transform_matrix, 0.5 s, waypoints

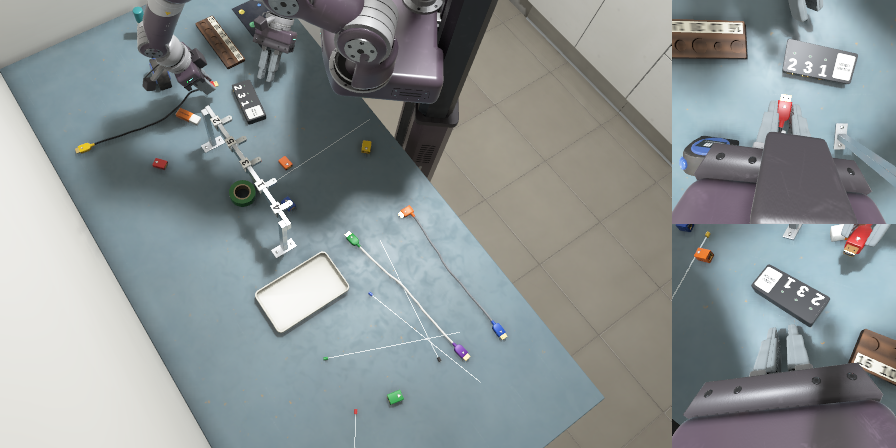R 291 11 34, 20 65 -73, 95 -30 -1, 14. L 429 79 66, -34 -20 -92, -47 88 -1, 19. Base. Camera 108 954 1292, -2 -40 -92, -100 -7 5
right matrix: 0.222 0.955 0.199 0.291 0.696 -0.298 0.653 0.011 0.683 -0.007 -0.731 0.034; gripper: 0.014
left matrix: -0.813 -0.474 -0.338 0.429 -0.431 0.880 -0.197 0.079 0.391 -0.014 -0.920 0.066; gripper: 0.019
base: 0.000 0.000 0.000

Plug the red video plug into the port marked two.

right matrix: 0.222 0.955 0.198 0.291 0.696 -0.298 0.653 0.011 0.683 -0.007 -0.731 0.034
left matrix: -0.806 -0.472 -0.357 0.413 -0.431 0.881 -0.193 0.071 0.405 -0.001 -0.914 0.037; gripper: 0.000
